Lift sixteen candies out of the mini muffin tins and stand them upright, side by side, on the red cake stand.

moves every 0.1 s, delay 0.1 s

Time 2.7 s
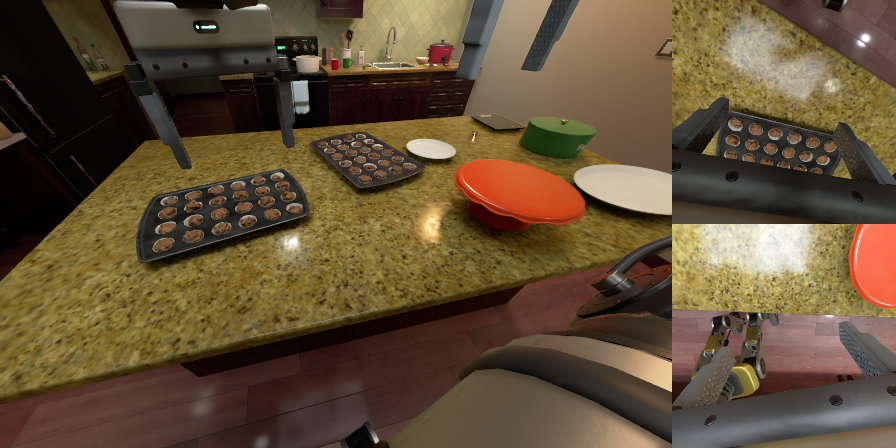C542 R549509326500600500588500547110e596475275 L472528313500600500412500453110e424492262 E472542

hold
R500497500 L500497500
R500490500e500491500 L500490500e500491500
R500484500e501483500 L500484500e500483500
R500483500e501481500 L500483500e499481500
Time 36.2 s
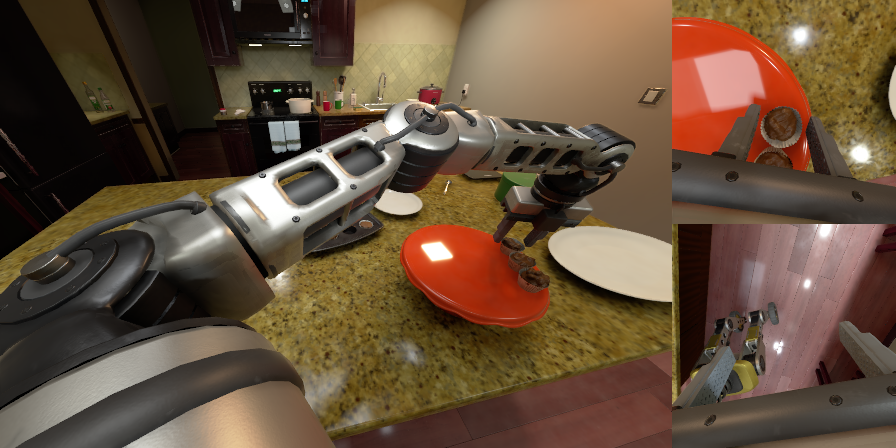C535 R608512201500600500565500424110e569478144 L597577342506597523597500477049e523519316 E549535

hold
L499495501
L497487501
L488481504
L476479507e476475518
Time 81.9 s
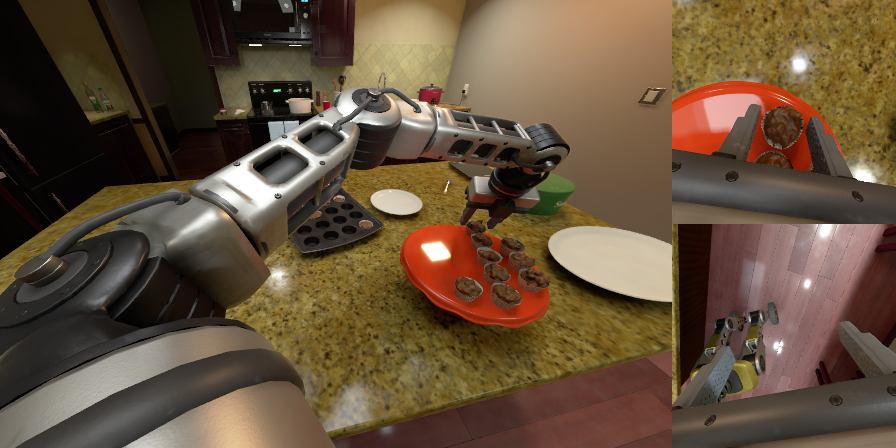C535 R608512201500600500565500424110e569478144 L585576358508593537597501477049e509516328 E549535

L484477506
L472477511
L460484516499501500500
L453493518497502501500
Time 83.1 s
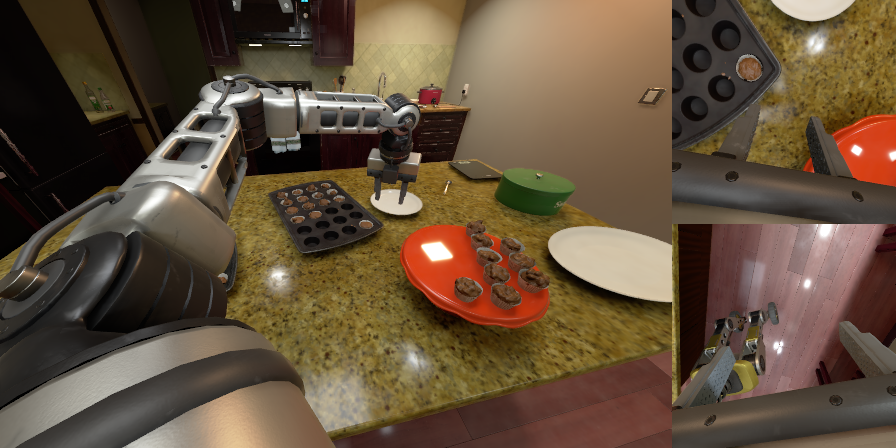C535 R608512201500600500565500424110e569478144 L533572378509597521593500464049e462514342 E549535

L451513517494506503500
L451513517494506503500
L452514517495505503500
L452515516495505504500
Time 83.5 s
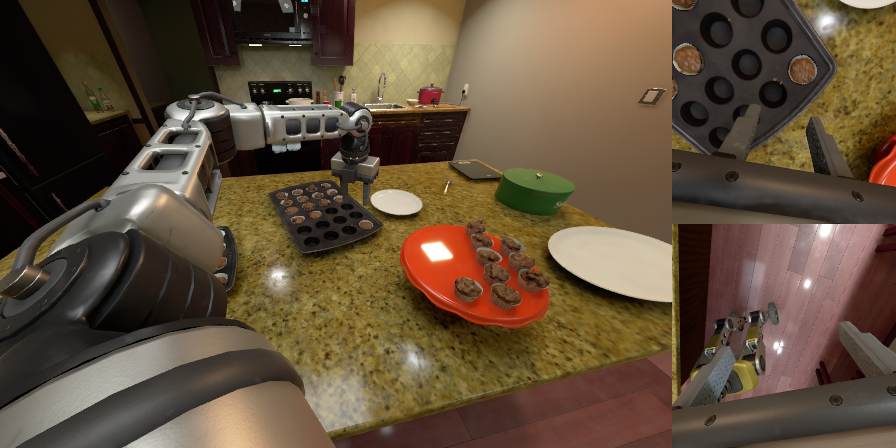C535 R608512201500600500565500424110e569478144 L511577386506599512589500455049e448520341 E549535

L451515516495505504500e482507495
L452515517495505503500e485505495
L452515517496505502500
L453517516497504502500
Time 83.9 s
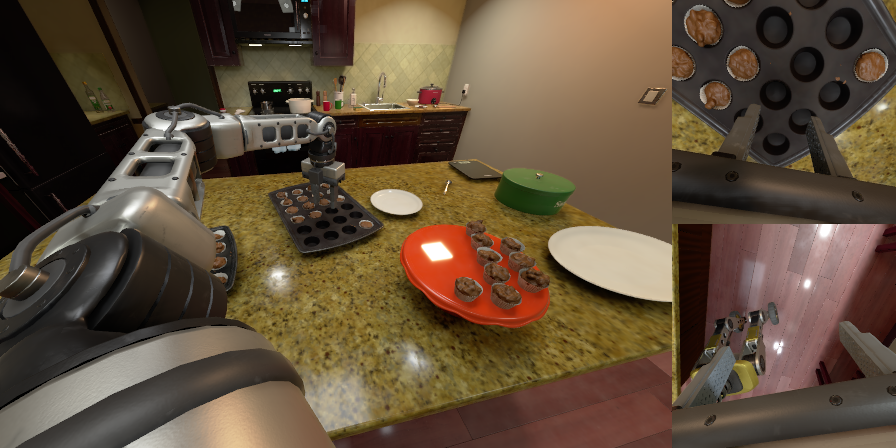C535 R608512201500600500565500424110e569478144 L490584393502600504586500448049e440523338 E549535

L456518515497503502500
L462517514498502502500
L473516511
L483514507
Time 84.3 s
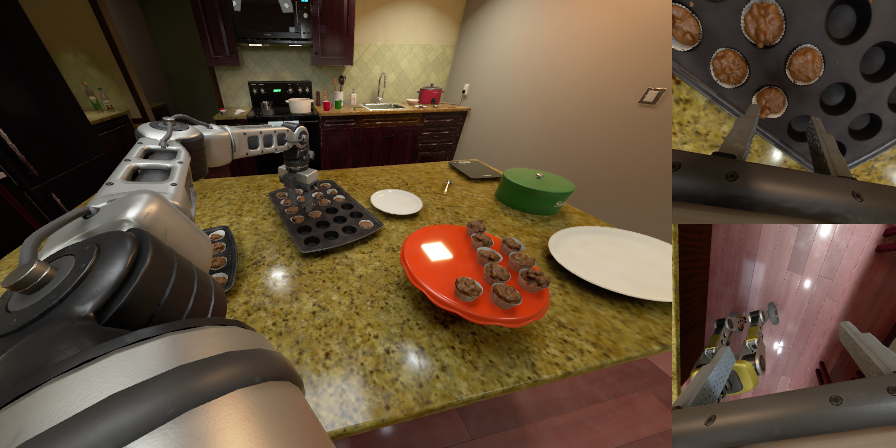C535 R608512201500600500565500424110e569478144 L472592399500600500584500445049e436527337 E549535

L492508503
hold
hold
L501513500
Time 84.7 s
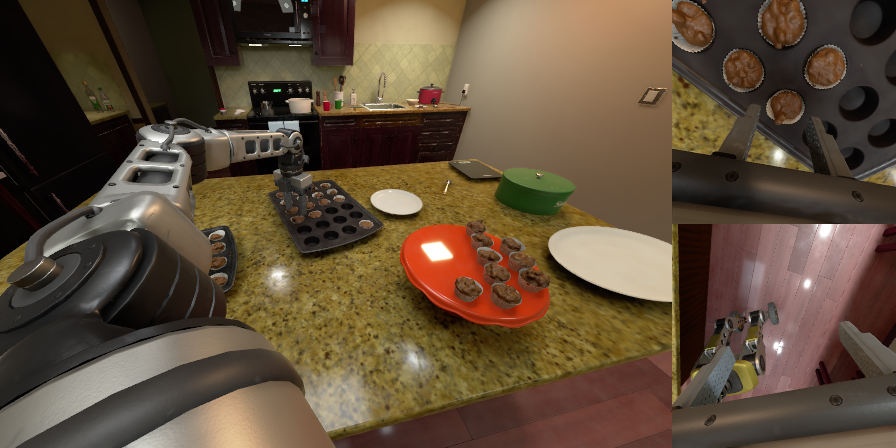C535 R608512201500600500565500424110e569478144 L469595400500600500584500445049e436528337 E549535

L502524500
L501519500
L501508500500501500497
L500503499
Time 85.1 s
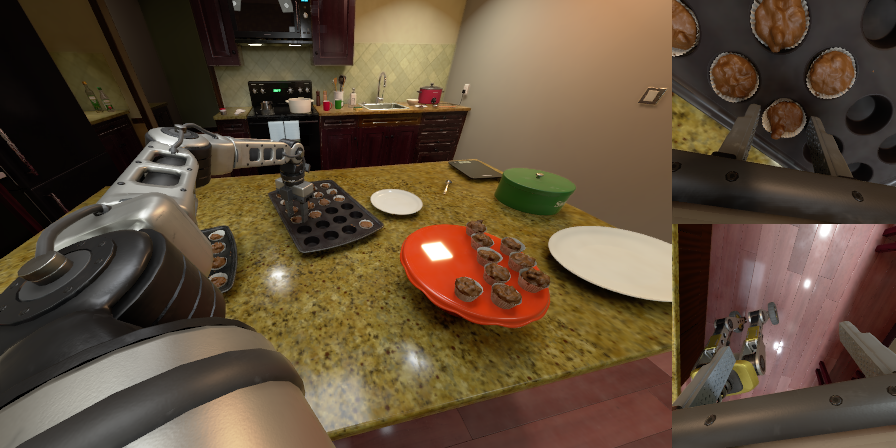C535 R608512201500600500565500424110e569478144 L469602400500600500584500445047e437529338 E549535

L500502499500500500497
L500501500
L500501500500500500497
hold
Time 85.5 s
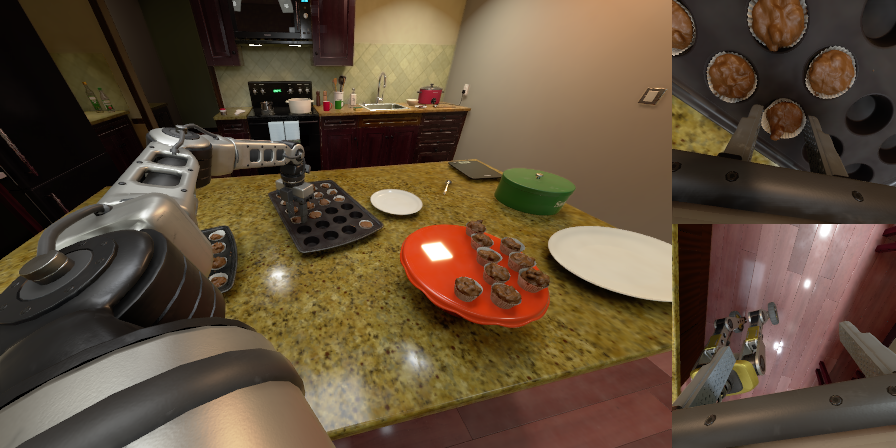C535 R608512201500600500565500424110e569478144 L469602400500600500583500445042e437530338 E549535

L500501500500500500497
L500500500
L500493500
L500484500
L503474498
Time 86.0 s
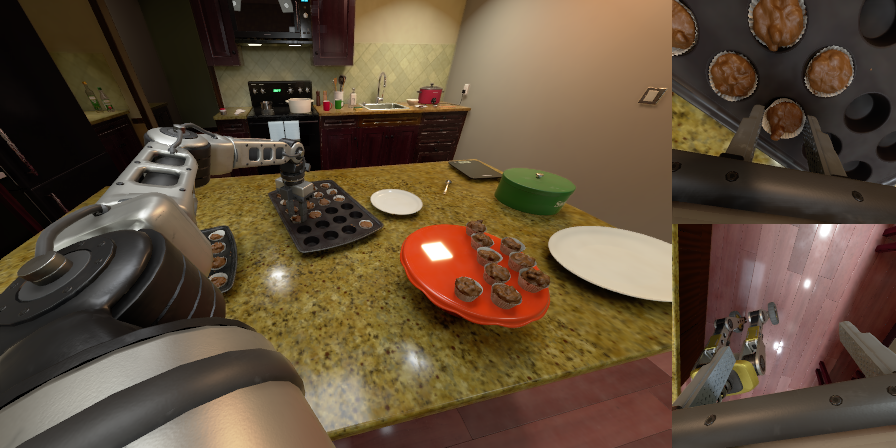C535 R608512201500600500565500424110e569478144 L469600400500600500583500444042e437529337 E549535

L508467493
L520467483500499500500
L532472474500498500500
L538477469500497501500e500492499
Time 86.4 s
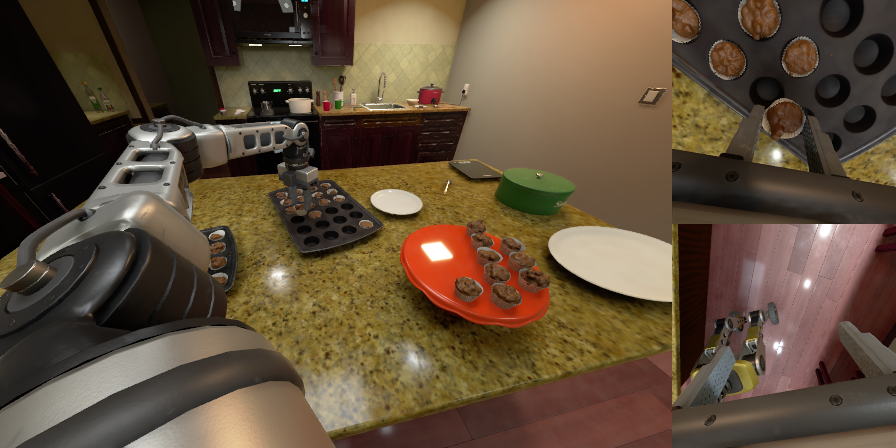C535 R608512201500600500565500424110e569478144 L476587395500600500584500445042e434527336 E549535

L539480467500496500500e504489501
L540481467499495500500e507491502
L540483467499494500500e511492504
L540485467499494500500
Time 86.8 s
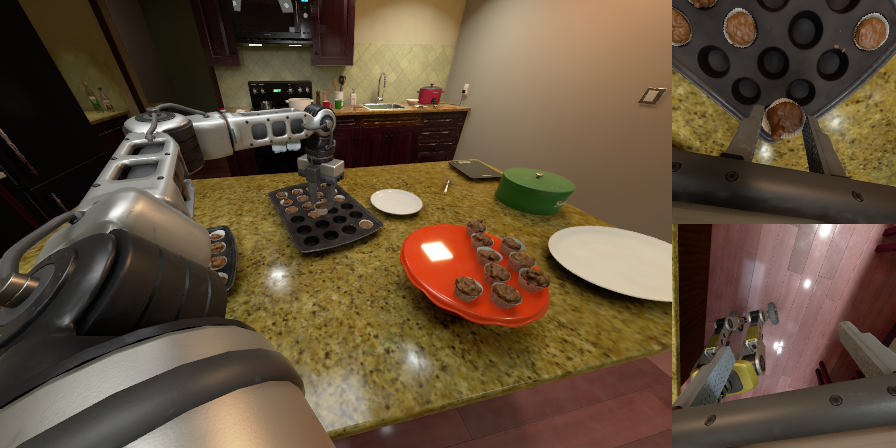C535 R608512201500600500565500424110e569478144 L493577380500600501587501451042e435524336 E549535

L541484466500494499500
L541485466500494499500
L541485466499494500500
L541487466499493500500e529484505
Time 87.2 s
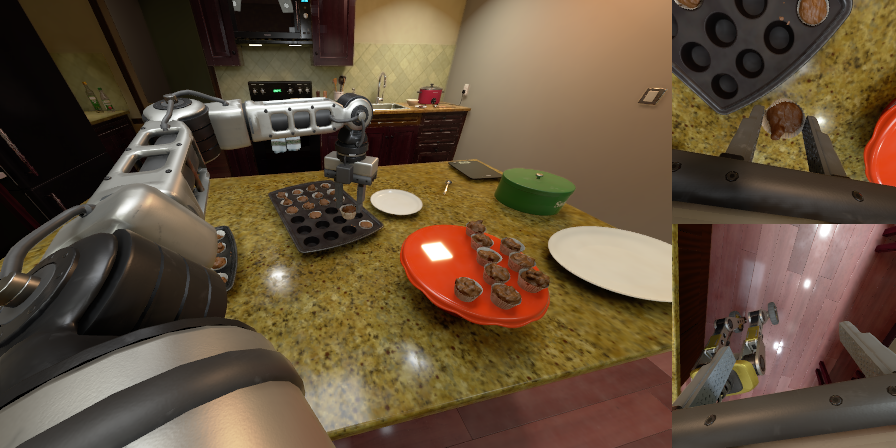C535 R608512201500600500565500424110e569478144 L511571366500600501591500459042e442520339 E549535

L541487466500493500500e530482503
L540487466500494500500e532484502
L541489466500494499500e535486501
L542491466500494499500e537486499
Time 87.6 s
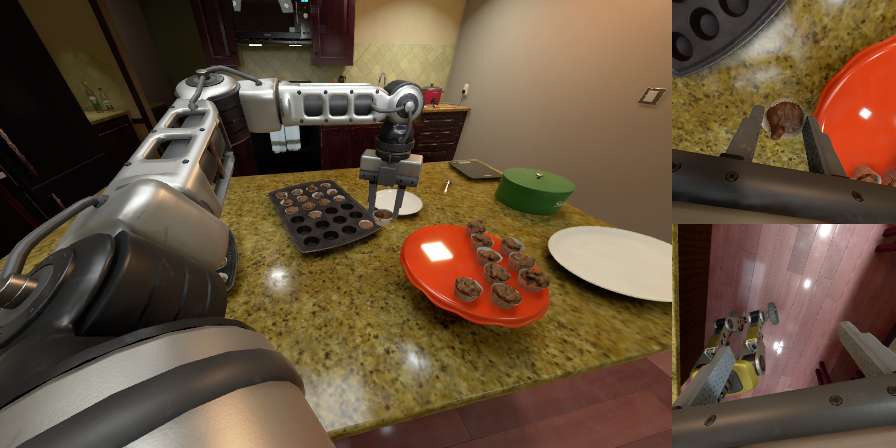C535 R608512201500600500565500424110e569478144 L529565350499600500595501468042e456512340 E549535

L542493466499495500500e540486496
L542496465499496500500
L541501466500497500500
L539511468
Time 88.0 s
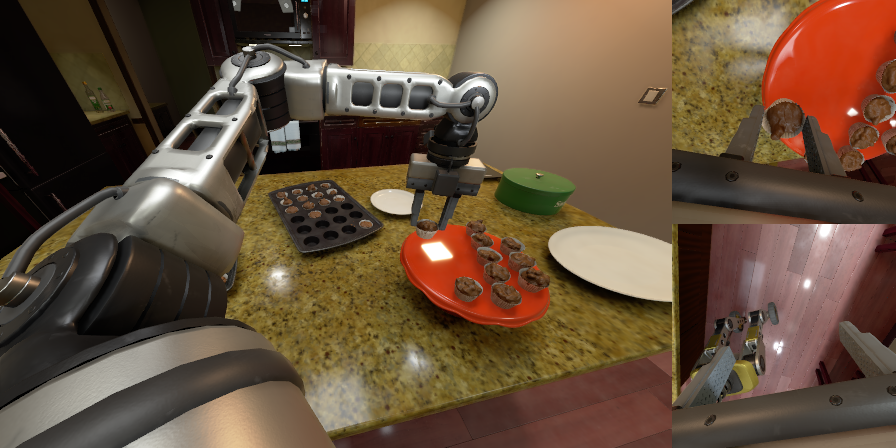C535 R608512201500600500565500424110e569478144 L548563335499600500597501475042e473506339 E549535

L535521471500499499500
L524528480
L512529490
L504522496
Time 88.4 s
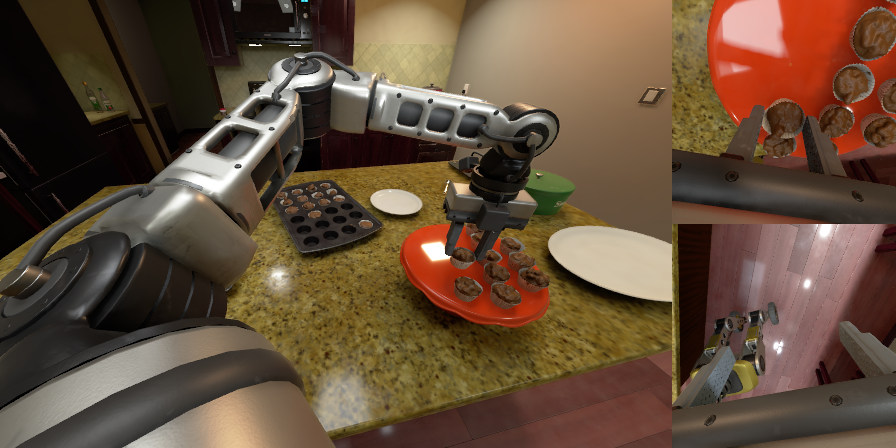C535 R608512201500600500565500424110e569478144 L560573324499600500597501477042e489508336 E549535

L501513499
L500506500
hold
hold
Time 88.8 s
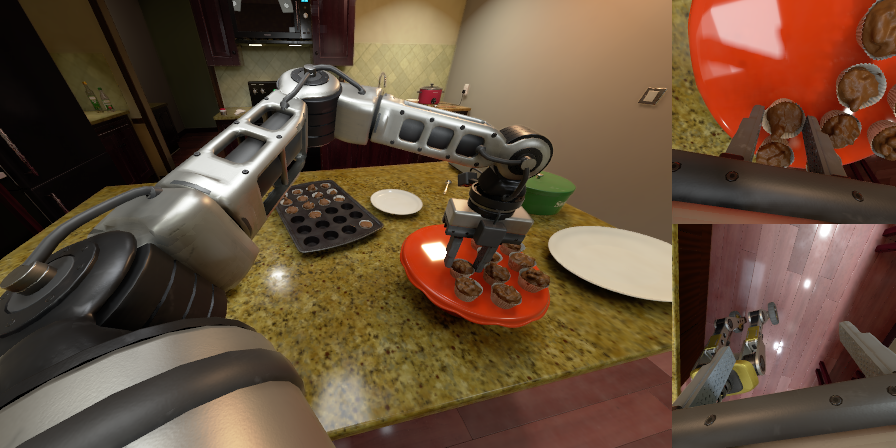C535 R608512201500600500565500424110e569478144 L561578324500600500597500477042e491511336 E549535

L500501500500500500508
hold
hold
hold
L499494501
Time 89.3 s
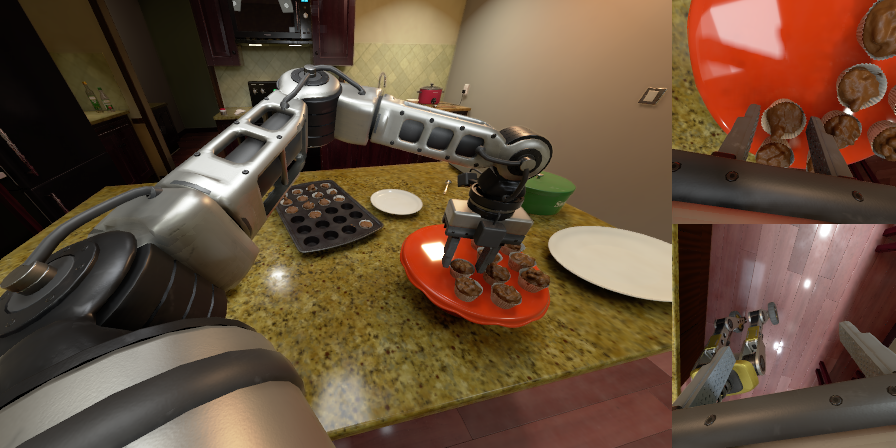C535 R608512201500600500565500424110e569478144 L561578324500600500597500477050e491511336 E549535

L498486503
L492479509
L483476518e480489503
L474479527
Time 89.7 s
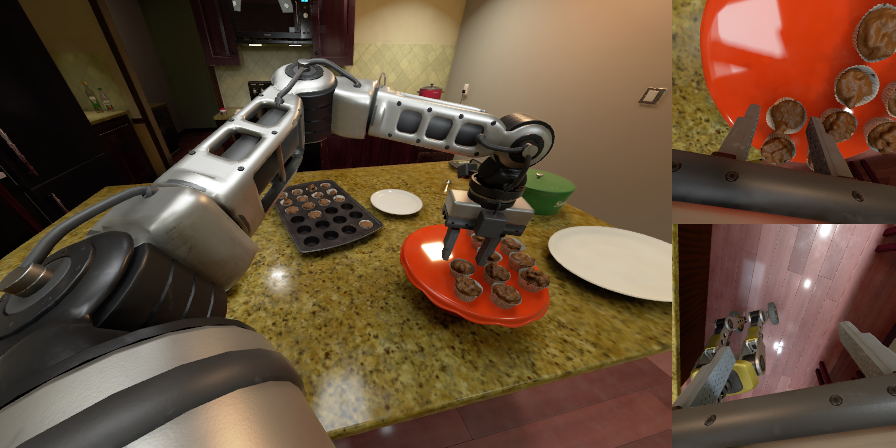C535 R608512201500600500565500424110e569478144 L559572326500600500597500477050e489509337 E549535

L467488535
L464497539
L463502540
L463505539
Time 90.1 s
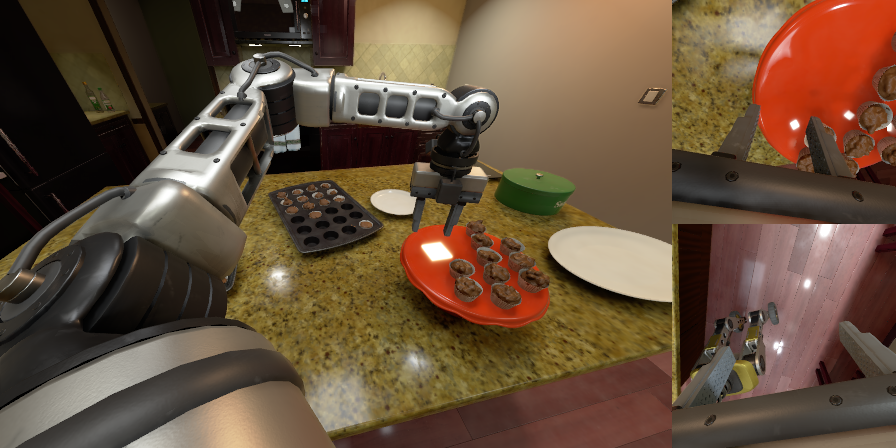C535 R608512201500600500565500424110e569478144 L546567340500600500597500477050e474509340 E549535

L463508539
L464510539e471509501
L464511539e475509500
L464512538e476510499
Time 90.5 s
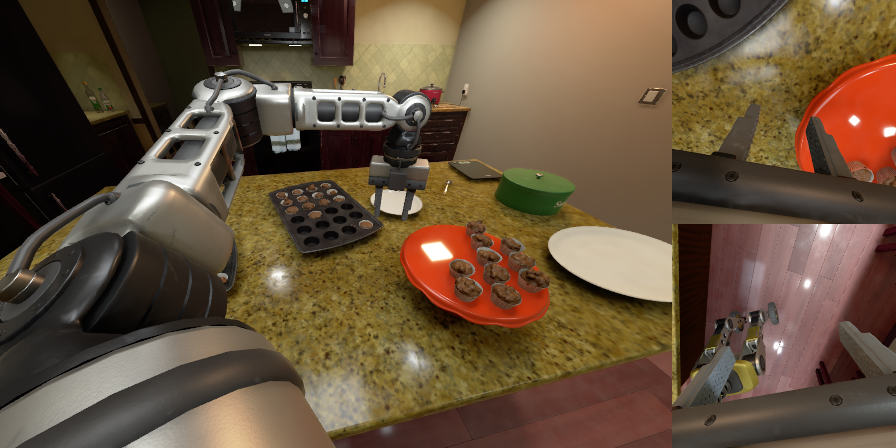C535 R608512201500600500565500424110e569478144 L530570357500600500597500477050e459513341 E549535

L464514538
L465514538
L464515538
L464516538
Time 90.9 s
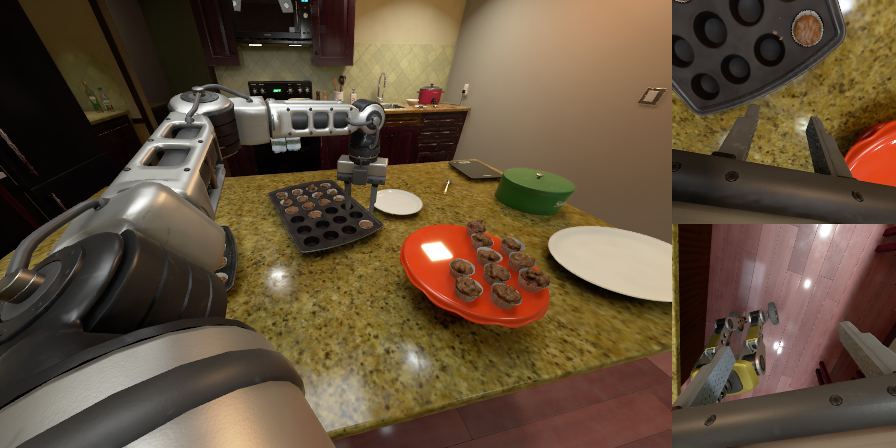C535 R608512201500600500565500424110e569478144 L514576374500600500597500477050e450518341 E549535

L465516538
L465517538
L466518537
L467519535
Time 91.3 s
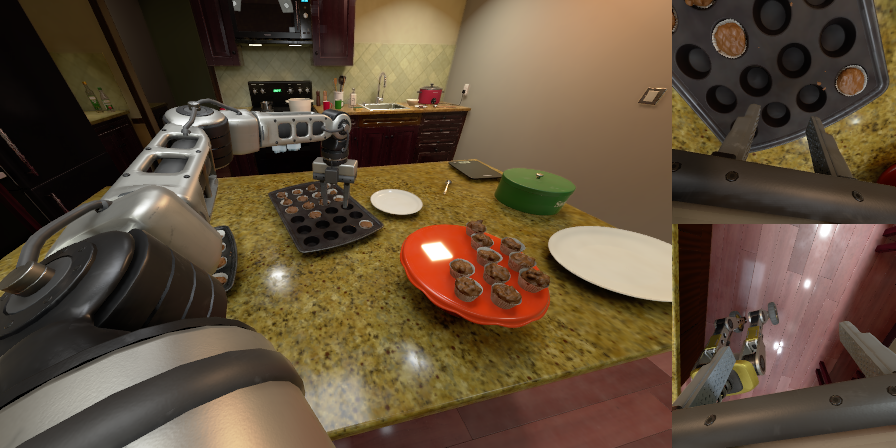C535 R608512201500600500565500424110e569478144 L498583391500600500597500477050e447523341 E549535

L470519532
L477518526
L485516517
L492512510
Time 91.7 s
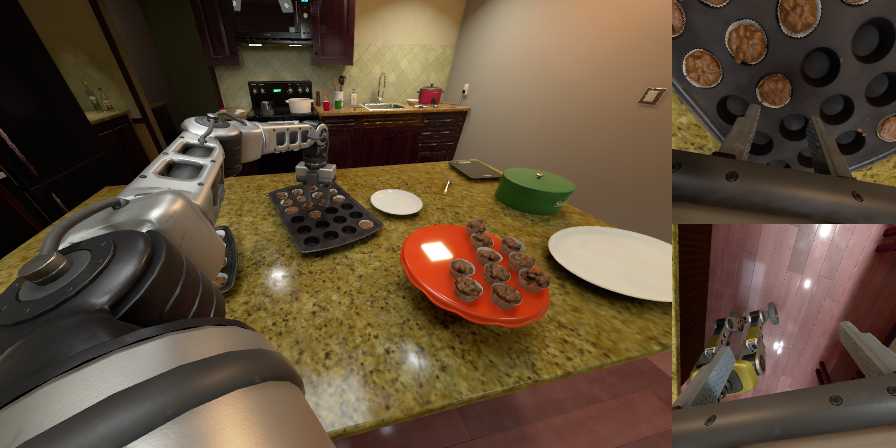C535 R608512201500600500565500424110e569478144 L485591405500600500597500477050e450527342 E549535

hold
L499501501
hold
hold
L501513500
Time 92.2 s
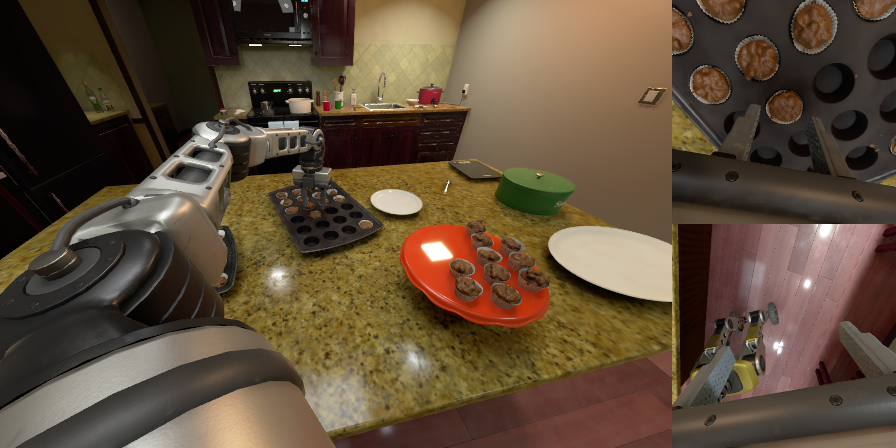C535 R608512201500600500565500424110e569478144 L482594407500600500597500477050e452528342 E549535

L501524500
L501519500
L500509500500500500497
hold
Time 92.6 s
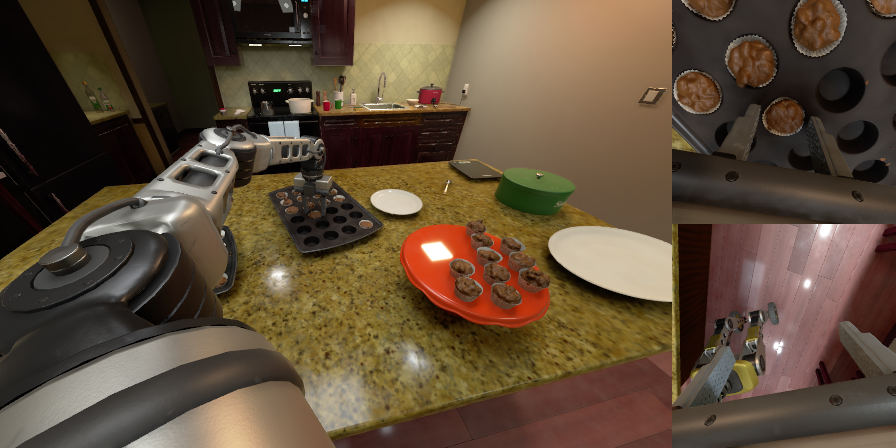C535 R608512201500600500565500424110e569478144 L483601407500600500597500477050e454531343 E549535

L500501500500500500497
L500501500
L500501500500500501497
hold
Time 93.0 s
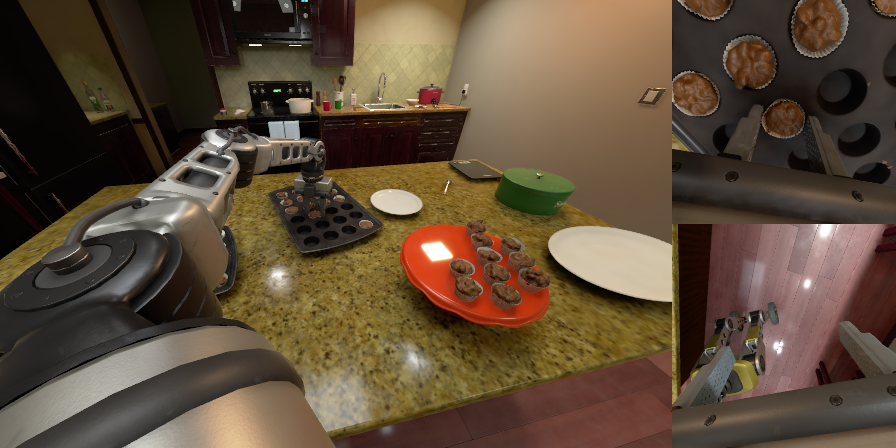C535 R608512201500600500565500424110e569478144 L483602407500600500597500477044e454532343 E549535

L500501500500500500497
hold
hold
L499493500e501493500
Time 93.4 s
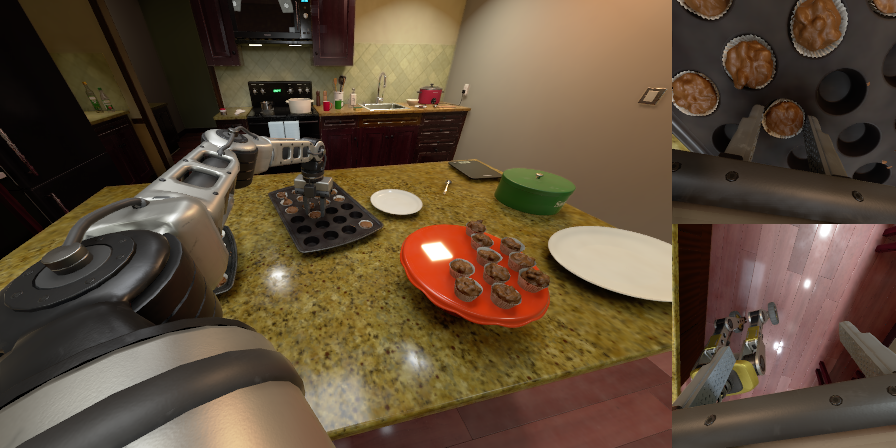C535 R608512201500600500565500424110e569478144 L483602407500600500597500477042e454532343 E549535

L500484499
L504472497
L507466493
L520466483
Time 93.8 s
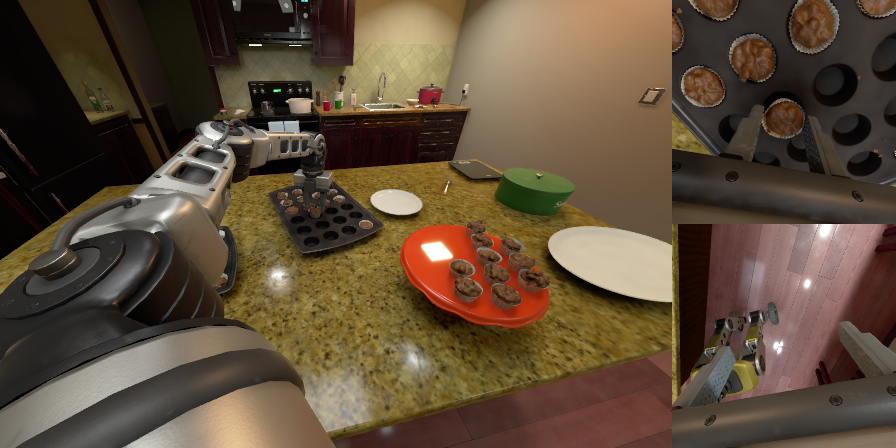C535 R608512201500600500565500424110e569478144 L483596407500600500597500477042e452528342 E549535

L531470473
L537475468
L538478467
L539480466
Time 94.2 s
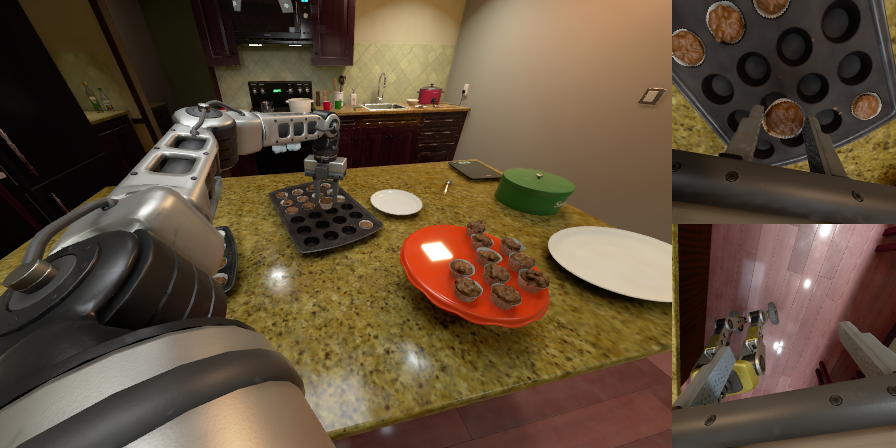C535 R608512201500600500565500424110e569478144 L495582396500600501597501477042e449522341 E549535

L540481465
L540483465e514486500
L540483465
L539484465
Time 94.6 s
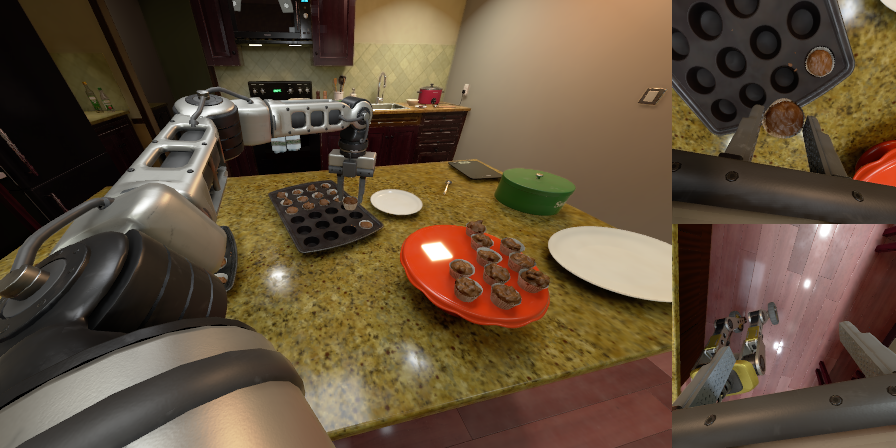C535 R608512201500600500565500424110e569478144 L513574381499600501597501477042e453517341 E549535

L540485464
L540486465
L540487465
L541489464
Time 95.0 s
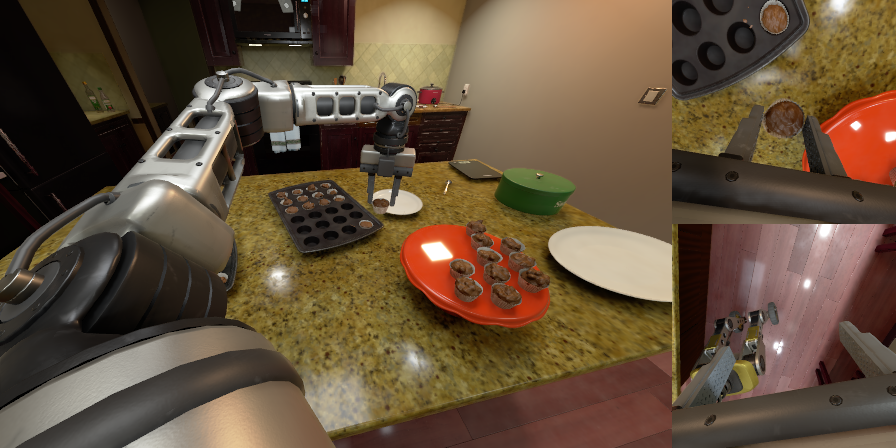C535 R608512201500600500565500424110e569478144 L530567365499600501597501477042e463512341 E549535

L541490464e533487494
L541494464
L541499464
L539511465
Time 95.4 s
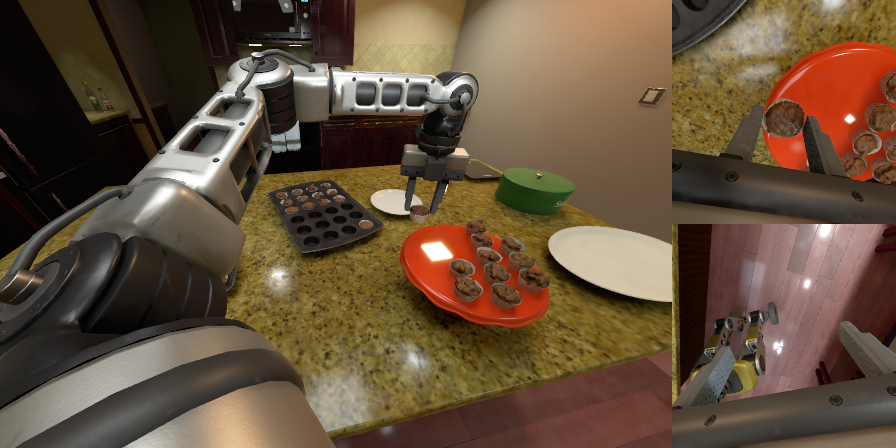C535 R608512201500600500565500424110e569478144 L548563350499600501597501477042e477507339 E549535

L534522469
L523528480
L512529490
L505523496
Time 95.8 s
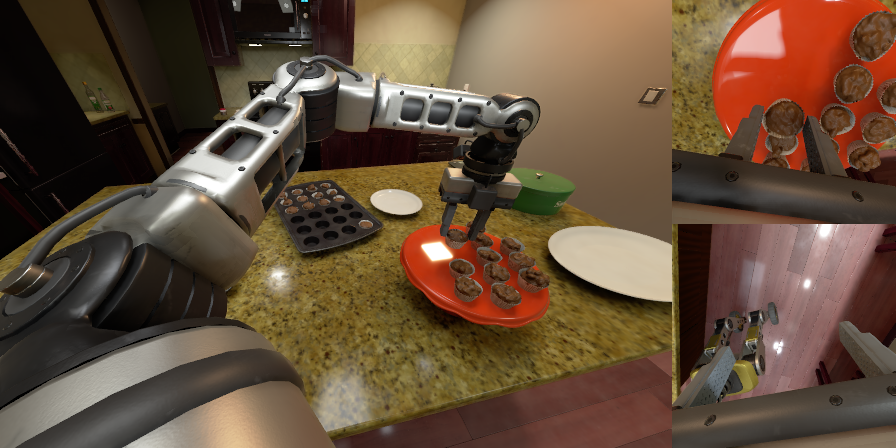C535 R608512201500600500565500424110e569478144 L563571337499600500597501477042e491509336 E549535

L501514499
L500505500
hold
hold
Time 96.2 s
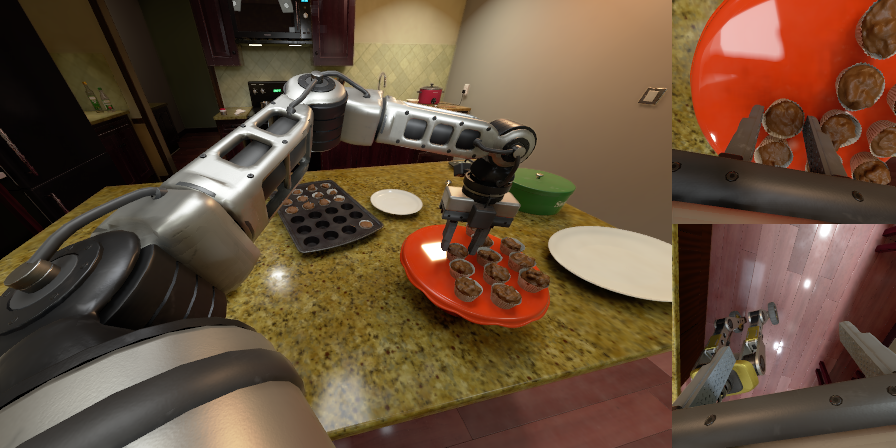C535 R608512201500600500565500424110e569478144 L564578336499600500597501477042e493512336 E549535

L500501500500500500507
hold
hold
hold
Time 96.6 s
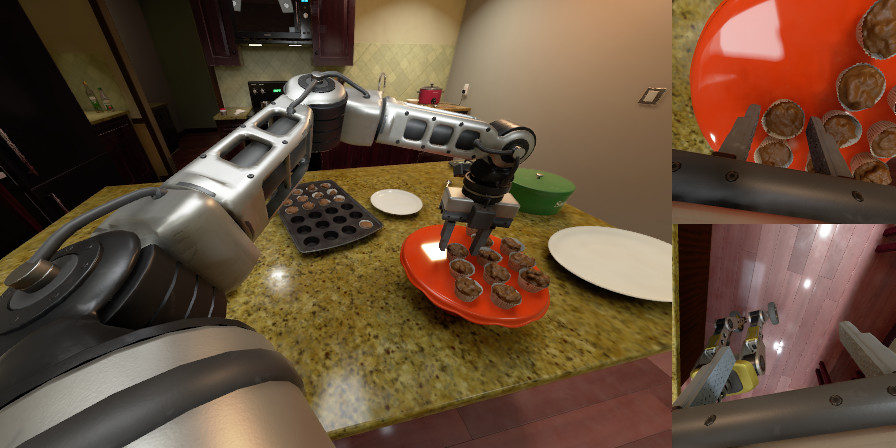C535 R608512201500600500565500424110e569478144 L564578335499600500597501477049e493513336 E549535

L499495501
L498486502
L492479508
L484475516
